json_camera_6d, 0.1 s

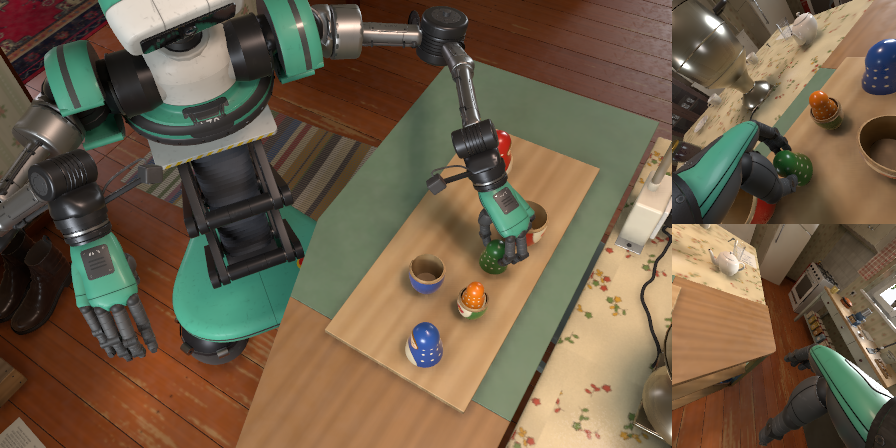R -279 125 855, 7 60 80, 35 73 -58, 96, tips 15 -12 123, 21 106 124, 4 106 125, -13 107 122, -28 104 102. L 296 47 1103, 7 60 80, -58 -63 52, 31, tips 15 -24 124, 24 -70 125, 6 -71 125, -9 -40 58, -21 -40 53. Camera 1774, -7 -60 -80
{"right": {"position": [-0.279, 0.125, 0.855], "rotation": [0.932, -0.326, 0.157, 0.354, 0.733, -0.580], "gripper": 0.096, "thumb": [0.015, -0.012, 0.123], "index": [0.021, 0.106, 0.124], "middle": [0.004, 0.106, 0.125], "ring": [-0.013, 0.107, 0.122], "little": [-0.028, 0.104, 0.102]}, "left": {"position": [0.296, 0.047, 1.103], "rotation": [-0.814, 0.496, -0.302, -0.577, -0.626, 0.525], "gripper": 0.031, "thumb": [0.015, -0.024, 0.124], "index": [0.024, -0.070, 0.125], "middle": [0.006, -0.071, 0.125], "ring": [-0.009, -0.040, 0.058], "little": [-0.021, -0.040, 0.053]}}

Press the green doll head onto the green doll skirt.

{"right": {"position": [-0.279, 0.125, 0.855], "rotation": [0.932, -0.326, 0.157, 0.354, 0.733, -0.580], "gripper": 0.096, "thumb": [0.015, -0.012, 0.123], "index": [0.021, 0.106, 0.124], "middle": [0.004, 0.106, 0.125], "ring": [-0.013, 0.107, 0.122], "little": [-0.028, 0.104, 0.102]}, "left": {"position": [0.293, 0.034, 1.083], "rotation": [-0.824, 0.485, -0.293, -0.562, -0.635, 0.530], "gripper": 0.017, "thumb": [0.016, -0.040, 0.120], "index": [0.023, -0.061, 0.123], "middle": [0.006, -0.062, 0.122], "ring": [-0.009, -0.041, 0.057], "little": [-0.021, -0.041, 0.052]}}
